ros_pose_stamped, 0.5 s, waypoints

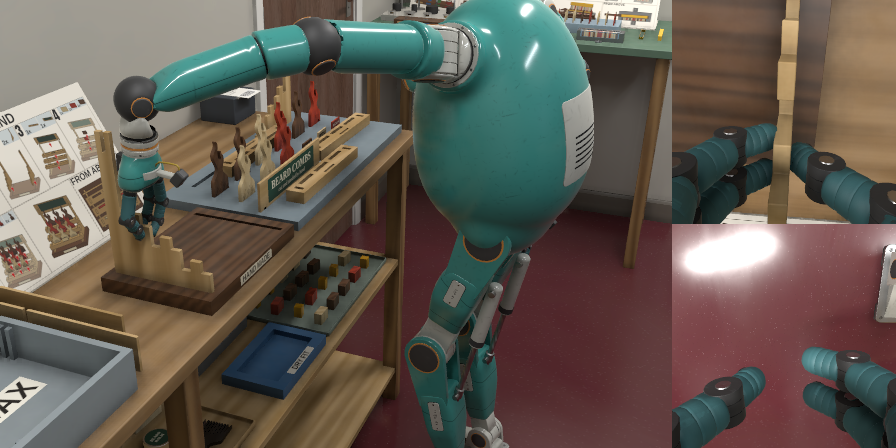R 12 -390 490, 0 -2 -100, 0 100 -2, 21, tips 0 -20 146, 12 18 146, -12 18 146. L 271 790 982, 13 -3 -99, -17 98 -6, 3, tips 0 10 145, 12 -10 146, -12 -10 146. Base. Camera -686 1664 1586, 49 -76 -43, -84 -54 -1
right_pose: {position: {x: 0.0120, y: -0.3900, z: 0.4897}, orientation: {x: 0.000, y: 1.000, z: -0.008, w: 0.002}}
right_gripper: {position: 0.0210}
right_thumb: {thumb_x: 0.0000, thumb_y: -0.0196, thumb_z: 0.1457}
right_index: {index_x: 0.0115, index_y: 0.0184, index_z: 0.1465}
right_middle: {middle_x: -0.0115, middle_y: 0.0184, middle_z: 0.1465}
left_pose: {position: {x: 0.2708, y: 0.7901, z: 0.9822}, orientation: {x: -0.087, y: 0.994, z: -0.022, w: 0.063}}
left_gripper: {position: 0.0029}
left_thumb: {thumb_x: 0.0000, thumb_y: 0.0095, thumb_z: 0.1451}
left_index: {index_x: 0.0115, index_y: -0.0105, index_z: 0.1465}
left_middle: {middle_x: -0.0115, middle_y: -0.0105, middle_z: 0.1465}
base: {forward: 0.0000, left: 0.0000, turn_left: 0.000}

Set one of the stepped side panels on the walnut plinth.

right_pose: {position: {x: 0.0120, y: -0.3901, z: 0.4897}, orientation: {x: 0.000, y: 1.000, z: -0.008, w: 0.002}}
right_gripper: {position: 0.0212}
right_index: {index_x: 0.0115, index_y: 0.0183, index_z: 0.1464}
right_middle: {middle_x: -0.0115, middle_y: 0.0183, middle_z: 0.1464}
left_pose: {position: {x: 0.2691, y: 0.7889, z: 0.9780}, orientation: {x: -0.086, y: 0.994, z: -0.022, w: 0.071}}
left_gripper: {position: 0.0000}
left_thumb: {thumb_x: 0.0000, thumb_y: -0.0115, thumb_z: 0.1340}
left_index: {index_x: 0.0115, index_y: 0.0083, index_z: 0.1375}
left_middle: {middle_x: -0.0115, middle_y: 0.0085, middle_z: 0.1375}
base: {forward: -0.0001, left: -0.0001, turn_left: 0.000}
